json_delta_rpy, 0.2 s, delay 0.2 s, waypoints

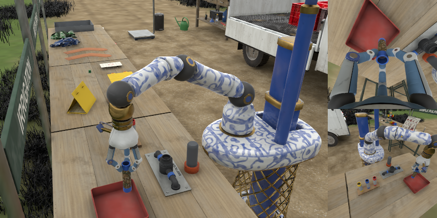R 609 246 157, 0 0 -100, -97 -23 0, 22, tips 0 -19 145, 16 9 146, -17 10 146. Base. Camera 713 982 743, -26 -85 -46, -95 30 0

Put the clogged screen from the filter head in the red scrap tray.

{"arm": {"position": {"x": -0.2, "y": -0.5, "z": -39.1}, "rotation": {"roll": -0.3, "pitch": 0.1, "yaw": -0.3}, "grip": 0.05, "thumb": {"thumb_x": 0.0, "thumb_y": 12.9, "thumb_z": -6.7}, "index": {"index_x": -17.0, "index_y": -10.4, "index_z": -10.0}, "middle": {"middle_x": 17.8, "middle_y": -9.3, "middle_z": -10.0}}, "base": {"forward": 0.5, "left": 0.5, "turn_left": 0.0}}
